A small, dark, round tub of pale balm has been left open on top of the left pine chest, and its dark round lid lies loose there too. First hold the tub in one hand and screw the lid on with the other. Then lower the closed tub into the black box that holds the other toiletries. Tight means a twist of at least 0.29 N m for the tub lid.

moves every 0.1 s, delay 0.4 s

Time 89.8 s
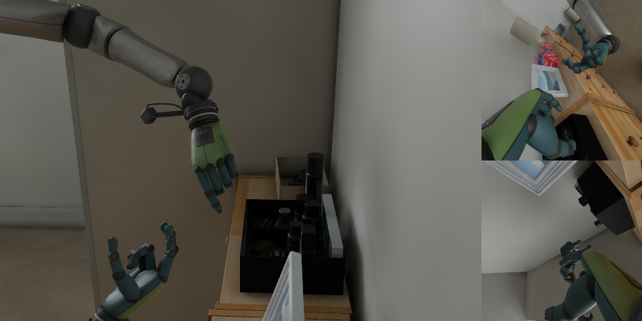C522 R459618454495402517584505554081t515499624i524595626m506595625r490540566l478539560e414608380 L488618490529596502499498600038t515490624i515417625m506456574r490460566l479461560e415548564

hold
hold
hold
hold
hold
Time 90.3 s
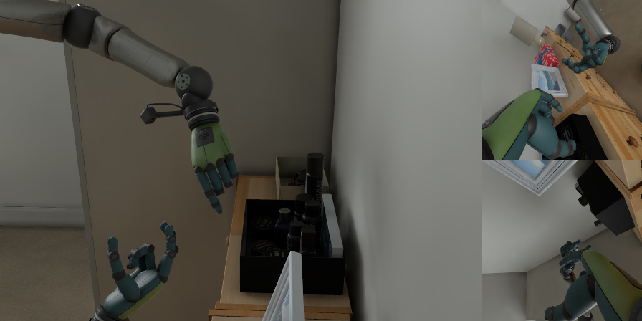C522 R459618454495402517584505554081t515499624i524595626m506595625r490540566l478539560e414608380 L488618490529596502499498600038t515490624i515417625m506456574r490460566l479461560e415549564

done
